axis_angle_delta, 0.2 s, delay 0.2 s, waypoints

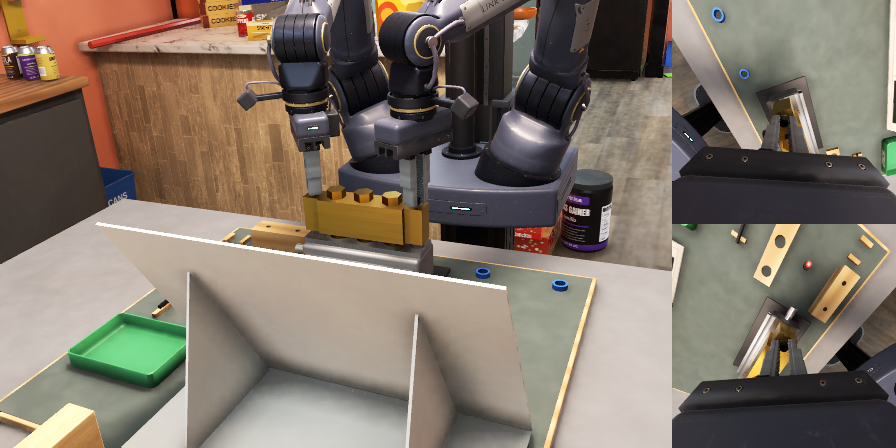R 504 -76 168, 0 0 -100, -81 -59 0, 12. L 503 92 168, 0 0 -100, 92 -40 0, 12. Base. Camera 1363 422 542, -80 -43 -41, -44 89 -8

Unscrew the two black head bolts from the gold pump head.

right position: -0.1 0.0 0.0; rotation: 0.00 0.00 1.00 55.3; gripper: 0.0
left position: 0.0 0.1 0.0; rotation: 0.00 0.00 1.00 55.0; gripper: 0.0
base: 0.0 0.0 0.0
